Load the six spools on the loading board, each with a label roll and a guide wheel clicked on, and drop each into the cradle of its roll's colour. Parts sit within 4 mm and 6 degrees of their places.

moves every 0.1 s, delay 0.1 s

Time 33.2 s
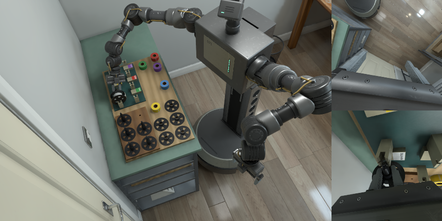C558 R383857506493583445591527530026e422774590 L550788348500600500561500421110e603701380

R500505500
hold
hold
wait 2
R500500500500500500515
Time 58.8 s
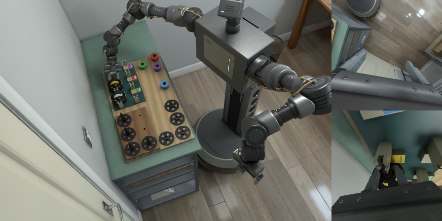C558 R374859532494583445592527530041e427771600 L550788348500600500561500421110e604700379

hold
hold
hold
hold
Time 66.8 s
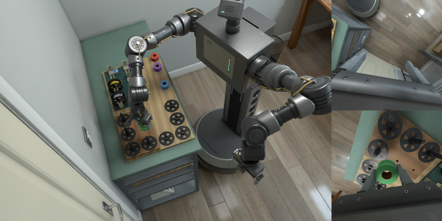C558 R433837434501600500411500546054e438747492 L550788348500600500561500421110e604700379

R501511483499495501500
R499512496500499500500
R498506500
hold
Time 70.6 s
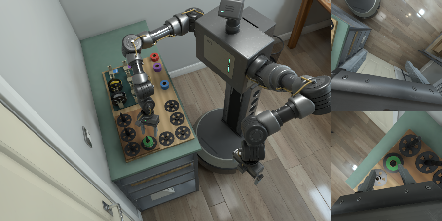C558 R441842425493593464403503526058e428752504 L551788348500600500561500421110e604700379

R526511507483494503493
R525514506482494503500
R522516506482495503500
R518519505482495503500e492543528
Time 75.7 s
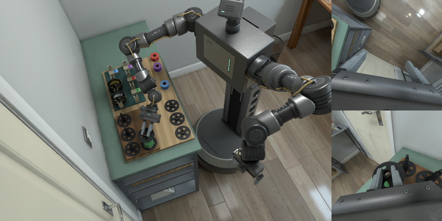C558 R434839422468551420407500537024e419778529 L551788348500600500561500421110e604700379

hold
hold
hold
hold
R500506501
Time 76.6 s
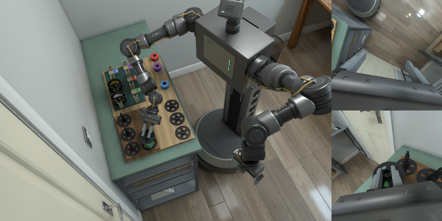C558 R434844422468550419407501537024e420780528 L550788348500600500561500421110e604700379

R500522500
R500523500
R501523500501500500500
R500521501502500499500
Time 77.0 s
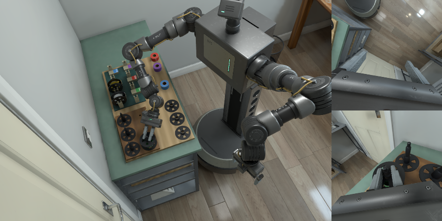C558 R434855422468551420407501537024e422788527 L550788348500600500561500421110e604700379

R499518501503500499500
R500524501505500498500
R500529501
R499530501506499498500
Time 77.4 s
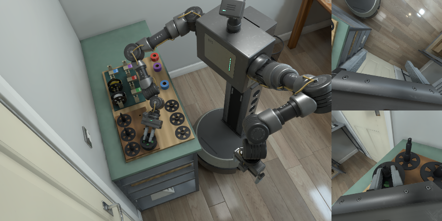C558 R434855422467550420407501538025e423789526 L552787349500600500561500421110e604700379

R500528501
R500517501504498498500
R496504497500500500500 L495502496
hold
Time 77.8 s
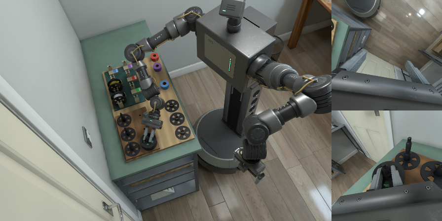C558 R434856422467549420408501538024e423790527 L551788349500600500561500421110e604700379

hold
hold
hold
R498503498
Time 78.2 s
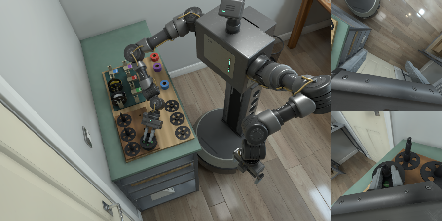C558 R434856422467549419408501538024e423790527 L551788349500600500561500421110e604700379

hold
R498501499
hold
R499500500
R499497500501500499500
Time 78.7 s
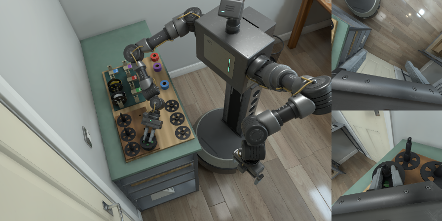C558 R434856422467550420408501538024e422790527 L551788348500600500561500421110e604700379

R499493501501499499500
R499492501
hold
hold
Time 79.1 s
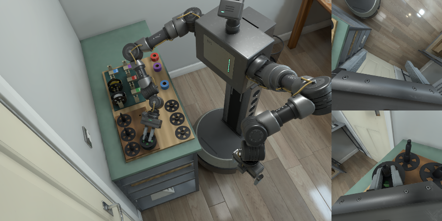C558 R433854422469551420407501537024e422788528 L550788348500600500561500421110e604700379

hold
hold
R499491500500501499500
R499483501500503497500
R497479505500508493500
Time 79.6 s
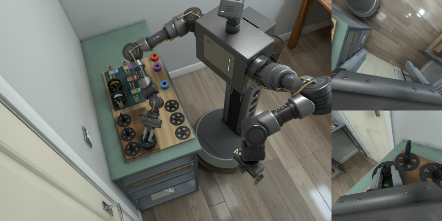C558 R433851422468551420408502538024e421786528 L550788348500600500561500421110e604700379

R497484510500511489500
R494488517499513486500
R492493523499514485500
R491497526500514485500e495495517
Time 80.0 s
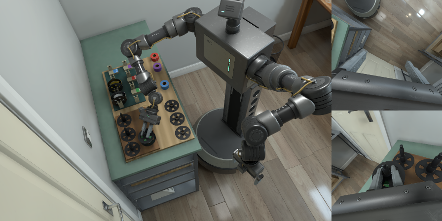C558 R432846426465555424414514550024e420784531 L551788348500600500561500421110e604700379

R491498526500514486500e496495515 L500500501
R491497526500514486500e496494515
R491497526500514486500e496495516
R491497526499514486500e496493516
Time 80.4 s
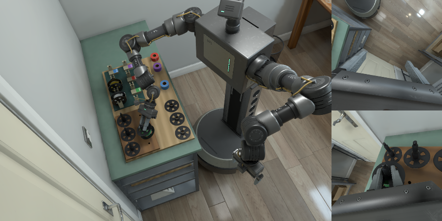C558 R427844438463563432433532567024e417782540 L550788348500600500561500421110e604700379

R491498527499514486500
R492498527500514485500
R492497527500514485500
R493498526500513485500
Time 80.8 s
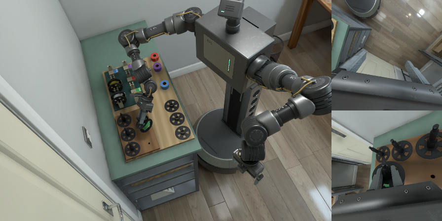C558 R424843449464571439455544578024e416779547 L550788348500600500561500421110e604700379

R492498527499513486500
R492498527499514486500
R492498527500514486500
R493498527500514485500
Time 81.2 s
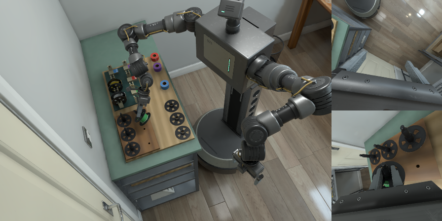C558 R420842460468577445481552583024e415776555 L550788348500600500561500421110e604700379

R493498527500514485500
R493498527500514486500e499489523
R493498527499513486500
R493498527499514486500
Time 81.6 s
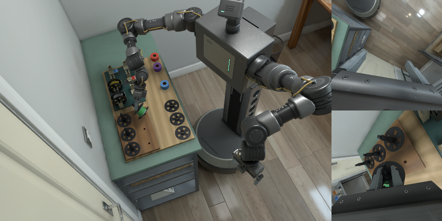C558 R417842471474583451508553584024e415772564 L550788348500600500561500421110e604700379

R494498527500514485500
R494497527500513485500
R493497527500513486500
R494498526499513486500
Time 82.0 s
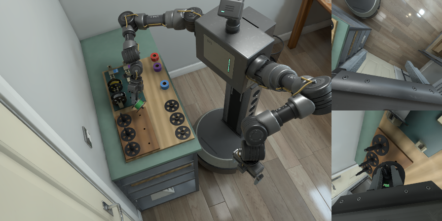C558 R415841481481587454532549581024e416770572 L550788348500600500561500421110e604700379

R494498527499514486500
R494498527499514486500
R494497527500514486500
R495497526500513485500
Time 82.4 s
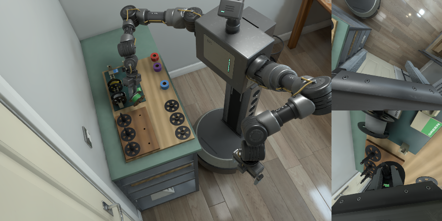C558 R412840493491589456559540570024e420769585 L550788348500600500561500421110e604700379

R495497526500513485500
R495498527499514486500
R495497526499514486500
R495497526499514486500
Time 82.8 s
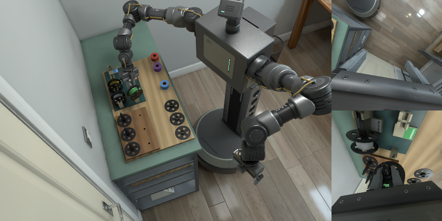C558 R410839504501590457578526556024e424768594 L550788348500600500561500421110e604700379

R496498525500513486500
R497503521500513486500
R498509516499513486500
R499519509499510489500
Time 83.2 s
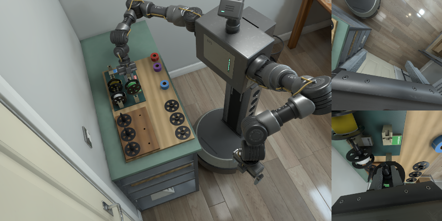C558 R408839513511589455591509540024e426768600 L551788348500600500561500421110e604700379

R500527504500508492500e499506498
R501528500500504496500e498508495
R500523500e498507496
R501514500e499505498
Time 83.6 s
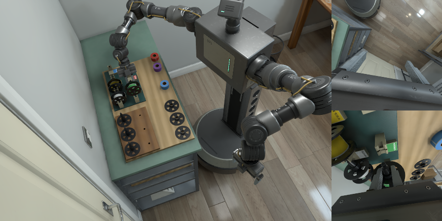C558 R408849515516587454595500531024e426771598 L550788348500600500561500421110e604700379

R500506500e499502499
Re500501500
hold
hold
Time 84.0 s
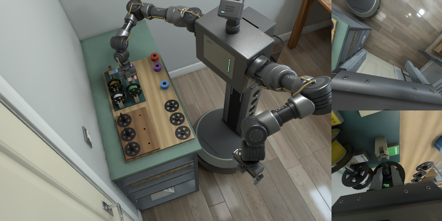C558 R408852515515587453595500531024e426772598 L550788348500600500561500421110e604701379

hold
hold
R501505501
R501510502499501499500
R501512502
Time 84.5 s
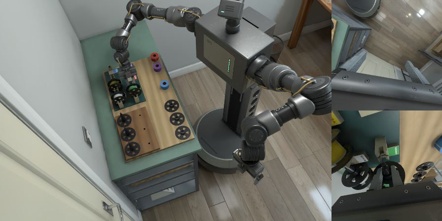C558 R408854515515587453595500531024e426773598 L551788348500600500561500421110e604700379

R500511501
R500510500
R500509500
hold
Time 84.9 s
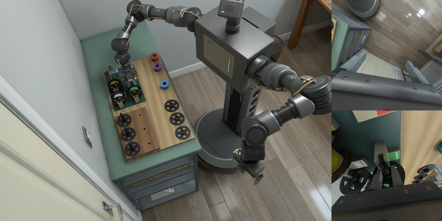C558 R408858515516587453595499531024e426774598 L550788348500600500561500421110e604700379

R500502501
hold
hold
R501500501500500500517
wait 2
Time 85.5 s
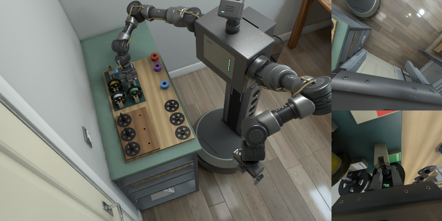C558 R408859515516587453595500531024e426775598 L551788348500600500561500421110e604700379

hold
hold
hold
hold
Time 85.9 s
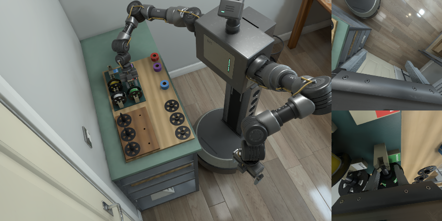C558 R408859515516587453595500531041e426775598 L551788348500600500561500421110e604700379

hold
hold
hold
hold
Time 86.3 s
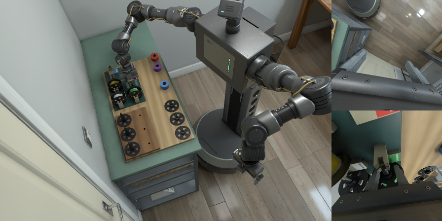C558 R408859515516587453595500530041e426775598 L550788348500600500561500421110e604700379

R498490505
R496479511500499501500
R495471516501496503500
R497471519503492505500
